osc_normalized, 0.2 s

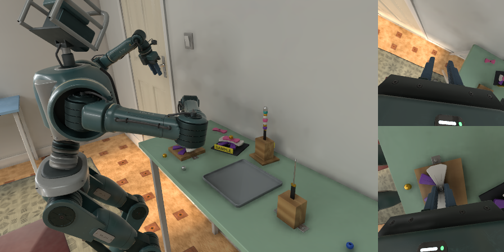R 405 -26 821, -6 30 -95, 98 19 0, 17. L 414 403 1054, 37 17 -92, 42 -91 0, 32. Base. Camera 110 -996 1337, 28 87 -39, 94 -34 -8

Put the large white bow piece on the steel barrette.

[0.002, 0.002, -0.006, 0.000, 0.000, 0.000, 0.42, 0.000, 0.000, 0.000, 0.000, 0.000, 0.000, 0.42, 0.000, 0.000, 0.000]
